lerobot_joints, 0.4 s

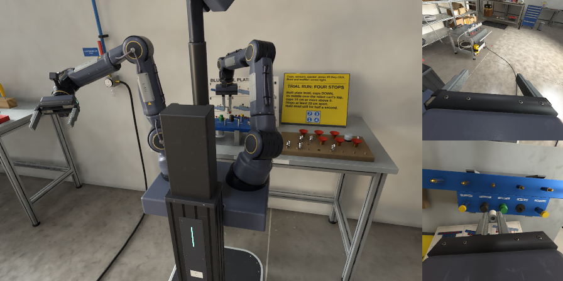R joints -39 39 -8 77 -12 75 28, 468 16 150, 0 0 -100, -16 99 0, 18. L joints 113 -11 11 101 -58 88 -69, -169 476 296, -86 -32 -41, -35 94 0, 110. Torso joints 485. Base. Camera -784 -235 608, 86 24 -46, 24 -97 -4
{"right_j1.pos": -39.1, "right_j2.pos": 39.2, "right_j3.pos": -8.1, "right_j4.pos": 77.4, "right_j5.pos": -12.2, "right_j6.pos": 75.1, "right_j7.pos": 27.7, "right_grip.pos": 16, "left_j1.pos": 112.9, "left_j2.pos": -11.1, "left_j3.pos": 11.2, "left_j4.pos": 101.2, "left_j5.pos": -58.3, "left_j6.pos": 88.5, "left_j7.pos": -68.8, "left_grip.pos": 100, "t1.pos": 485.4, "forward.pos": 0.0, "left.pos": 0.0, "turn_left.pos": 0.0}

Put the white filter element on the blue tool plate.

{"right_j1.pos": -42.0, "right_j2.pos": 48.7, "right_j3.pos": -2.8, "right_j4.pos": 66.3, "right_j5.pos": -13.4, "right_j6.pos": 78.5, "right_j7.pos": 18.1, "right_grip.pos": 11, "left_j1.pos": 112.9, "left_j2.pos": -11.1, "left_j3.pos": 11.2, "left_j4.pos": 101.2, "left_j5.pos": -58.3, "left_j6.pos": 88.5, "left_j7.pos": -68.8, "left_grip.pos": 100, "t1.pos": 485.4, "forward.pos": 0.0, "left.pos": -0.2, "turn_left.pos": 0.0}
